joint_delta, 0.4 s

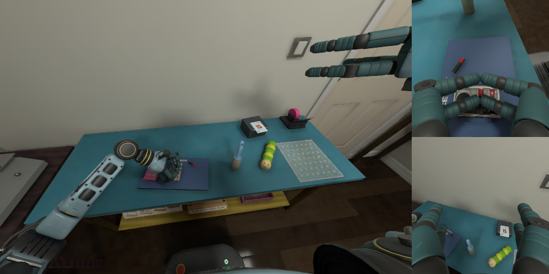R joints 25 69 42 136 -85 87 -65, 383 -291 477, 87 36 -33, 37 -93 -4, 112, tips 19 -66 131, 19 66 131, -19 66 131, -19 -66 131. L joints 27 36 -35 103 81 -77 26, 439 61 41, -4 -70 -71, -98 15 -10, 0, tips 19 7 109, 19 -8 109, -19 -8 109, -19 7 109. Torso joints 545. Base. Camera 132 -11 558, 68 -9 -73, -13 -99 0

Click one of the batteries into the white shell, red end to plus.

L495499498494497506492500t500497498i500504498m500504498r500497499
